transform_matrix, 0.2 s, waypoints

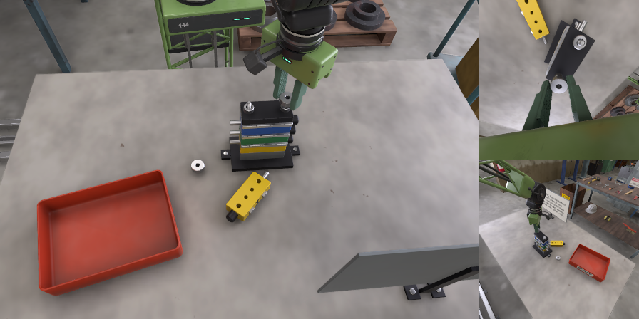R 815 76 171, 0 0 -100, -83 -56 0, 28. Base. Camera 1205 -108 638, -52 13 -85, 21 98 3
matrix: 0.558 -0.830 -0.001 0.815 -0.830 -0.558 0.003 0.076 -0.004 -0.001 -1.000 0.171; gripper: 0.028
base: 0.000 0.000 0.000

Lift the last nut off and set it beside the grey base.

matrix: 0.814 -0.581 -0.002 0.815 -0.581 -0.814 0.003 0.076 -0.003 -0.002 -1.000 0.173; gripper: 0.024
